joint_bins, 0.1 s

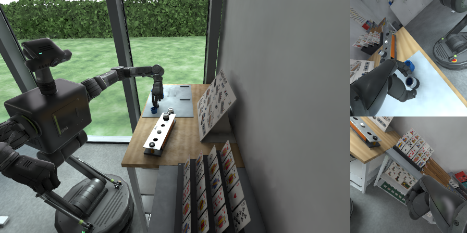R joints 121 93 -78 137 -82 80 -152, 343 -306 167, 0 0 -100, 94 33 0, 0, tips 21 44 80, 17 48 125, 6 43 74, -10 40 66, -22 39 59. L joints 127 101 -111 96 122 -89 -77, 332 488 45, 0 0 -100, -27 96 0, 46, tips 15 -16 124, 24 -77 126, 6 -77 125, -10 -40 66, -21 -39 59. Torso joints 182. Base. Camera 837 -506 654, -29 78 -55, 94 33 -3

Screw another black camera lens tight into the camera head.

128 128 128 128 128 128 128 0 128 128 128 128 128 128 128 128 128 128 128 128 128 128 128 128 128 128 128 128 128 128 104 128 124 128 128 132 128 128 132 128 128 128 128 128 128 128 128 128 128 128
